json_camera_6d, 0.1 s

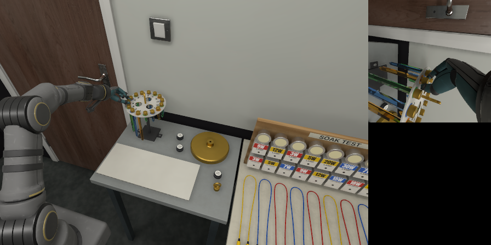R -248 -97 1013, 73 45 52, -5 -71 70, 3, tips 13 27 104, 13 51 105, 5 34 54. Base. Camera 847, 1 -72 -69
{"arm": {"position": [-0.248, -0.097, 1.013], "rotation": [-0.685, 0.537, 0.492, -0.054, -0.711, 0.701], "gripper": 0.003, "thumb": [0.013, 0.027, 0.104], "index": [0.013, 0.051, 0.105], "middle": [0.005, 0.034, 0.054]}, "base": [0.000, 0.000, 0.000]}

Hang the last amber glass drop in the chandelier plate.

{"arm": {"position": [-0.248, -0.095, 1.015], "rotation": [-0.685, 0.537, 0.492, -0.054, -0.711, 0.701], "gripper": 0.000, "thumb": [0.014, 0.040, 0.100], "index": [0.015, 0.037, 0.100], "middle": [0.005, 0.034, 0.054]}, "base": [0.000, 0.000, 0.000]}
